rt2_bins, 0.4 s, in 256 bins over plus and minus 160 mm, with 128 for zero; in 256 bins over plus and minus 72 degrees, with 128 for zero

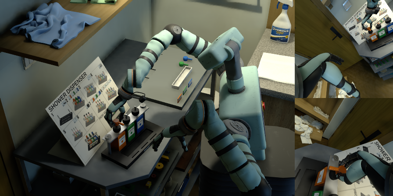R 555 100 162, -2 1 -100, 84 55 -1, 18, tips 13 25 104, 20 55 104, 4 56 104. L 300 383 315, 0 0 -100, -100 0 0, 81, tips 13 10 103, 18 -89 104, 3 -90 105. Base. Camera 203 1411 1329, 13 -78 -61, -99 -15 -2

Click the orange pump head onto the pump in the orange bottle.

0 129 128 137 128 128 128 247 128 128 128 128 128 128 128 128 128 129 128 128 128 128 128 0 128 128 128 128 128 128 128 128 128 128 128 128
